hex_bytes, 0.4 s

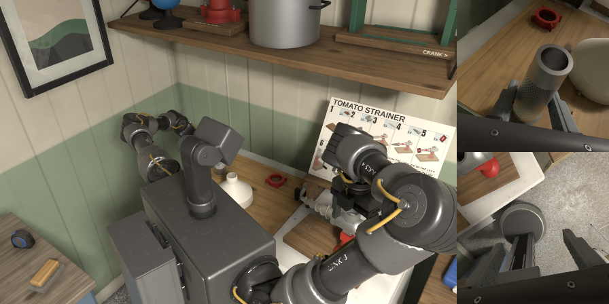R 253 686 667, 0 100 0, 55 0 -84, 85. L -102 1000 1405, 73 64 -25, -33 0 -94, 43. Base. Camera 1076, -4 56 83, 100 6 0

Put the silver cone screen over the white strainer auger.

8008008008008008003AB9DD8477BC7DB7D561FB28800800800
